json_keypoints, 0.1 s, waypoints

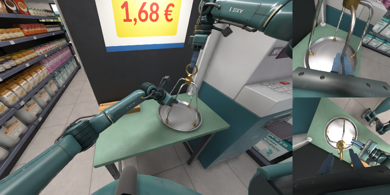R 559 -313 366, 0 1 -100, -80 60 1, 46. L 521 -242 165, 20 -79 -58, -95 -29 7, 7. Base. Camera 115 -13 527, 78 -11 -61, -14 -99 0
{"right": {"points": [559.7, -313.3, 486.1, 585.6, -332.6, 365.8, 532.7, -292.6, 366.3]}, "left": {"points": [496.4, -146.8, 233.8, 507.9, -245.8, 165.6, 533.5, -237.9, 163.8]}, "base": [0.0, 0.0, 0.000]}

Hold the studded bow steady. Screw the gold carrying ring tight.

{"right": {"points": [559.9, -312.9, 497.8, 593.6, -317.2, 377.5, 524.2, -308.1, 378.0]}, "left": {"points": [495.7, -146.4, 235.4, 510.8, -243.8, 166.2, 529.8, -237.8, 164.9]}, "base": [0.3, 0.4, 0.000]}
